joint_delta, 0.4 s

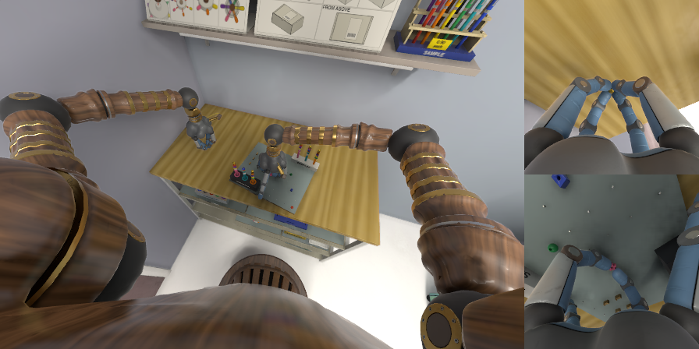R joints 17 77 -107 97 75 -75 6, 592 63 855, 0 0 -100, 21 98 0, 10, tips 0 -14 163, 146 0 158, 0 15 163, -143 0 160. L joints 61 89 -111 93 87 -68 122, 683 440 900, 0 0 -100, -3 -100 0, 8, tips 0 13 178, 14 0 178, 0 -15 178, -14 1 178. Torso joints 387. Base. Camera 106 17 1617, 53 10 -84, 19 -98 0

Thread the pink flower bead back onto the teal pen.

R501501501502501499500495t500503499i490500508m500498499r504500503 L500500500500500500500492t499496498i496501498m500505497r505501498 B500500500
